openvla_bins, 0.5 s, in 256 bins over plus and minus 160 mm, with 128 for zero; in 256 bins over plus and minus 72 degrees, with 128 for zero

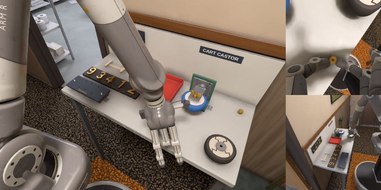R 94 154 653, 30 74 60, -2 63 -77, 12, tips 0 -20 157, 30 104 172, 0 16 160, -30 105 171. Base. Camera 597, -4 -69 -72

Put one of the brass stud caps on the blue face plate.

128 127 127 128 107 153 0 128 129 128 128 123 131 128 126 128 128 123 130 128 128 128
